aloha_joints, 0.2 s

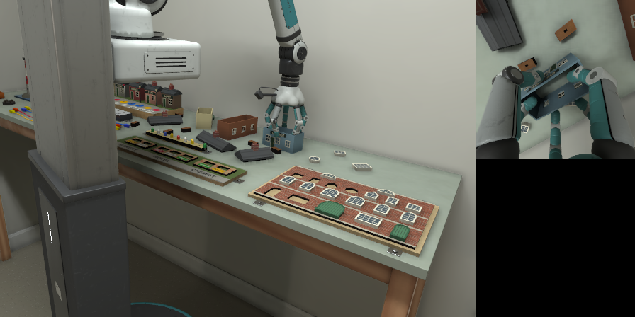R joints 0 48 104 0 27 -10, 572 -2 907, 0 0 -100, 99 16 0, 72, tips 0 -44 147, 41 -13 146, 26 35 147, -26 35 146, -41 -14 146. Torso joints 829. Base. Camera -316 -819 1244, 61 71 -35, 77 -63 6
[0.006, 0.846, 1.820, 0.002, 0.472, -0.168, 0.45, 0.000, -0.044, 0.147, 0.041, -0.013, 0.146, 0.026, 0.035, 0.147, -0.026, 0.035, 0.146, -0.041, -0.014, 0.146, 0.829, 0.000, 0.000, 0.000]

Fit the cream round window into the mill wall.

[0.005, 0.836, 1.824, 0.002, 0.477, -0.167, 0.45, 0.000, -0.044, 0.147, 0.041, -0.013, 0.146, 0.026, 0.035, 0.147, -0.026, 0.035, 0.146, -0.042, -0.014, 0.146, 0.829, 0.000, 0.000, 0.000]
